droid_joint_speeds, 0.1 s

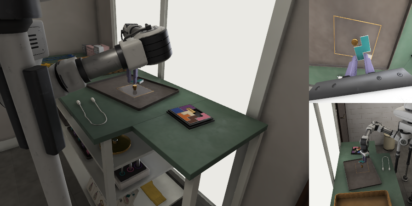R joints 68 108 -87 105 -72 88 45, 709 -116 86, 0 0 -100, -14 -99 0, 20. Torso joints 518. Base. Camera -143 -457 403, 87 23 -43, 27 -96 3

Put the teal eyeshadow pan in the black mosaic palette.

[0.31, 0.08, -0.09, -0.06, 0.06, -0.08, 0.82, 0.87, -0.003, 0.000, 0.000, 0.00]
